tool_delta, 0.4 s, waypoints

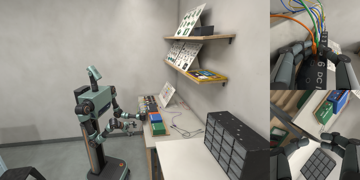R -61 780 1054, 70 60 39, 26 -71 65, 24, tips 0 -21 130, 12 20 131, -12 20 131. L 68 932 1640, 20 22 96, 14 -97 19, 13, tips 0 16 145, 12 -15 147, -12 -14 146. Base. Camera 1800, -3 35 93, 100 8 0

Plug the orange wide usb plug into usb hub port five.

R500500500501501501501t500500500i500500500m500499500 L504500502498489496503t500501500i500499500m500498500 B500500500
